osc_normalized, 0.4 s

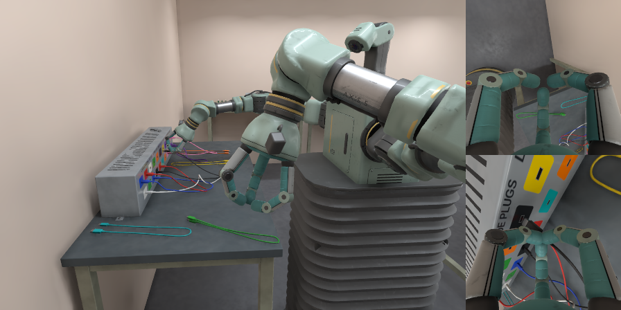R 691 -465 107, 62 -2 -79, -78 6 -62, 0, tips 0 -8 133, 7 1 132, -6 0 134. L 420 409 269, 35 13 -93, 87 32 38, 12, tips 0 14 132, 12 -7 132, -12 -7 133. Base. Camera 459 829 487, -4 -95 -30, -100 4 -2

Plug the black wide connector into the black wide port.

[0.008, 0.004, -0.008, 0.000, 0.000, 0.000, 0.71, 0.000, 0.000, 0.000, 0.000, 0.000, 0.000, 0.000, 0.000, 0.000, 0.000, 0.000, 0.000, 0.000, 0.000, 0.000, 0.82, 0.000, 0.000, 0.000, 0.000, 0.000, 0.000, 0.000, 0.000, 0.000, 0.000, 0.000, 0.000]
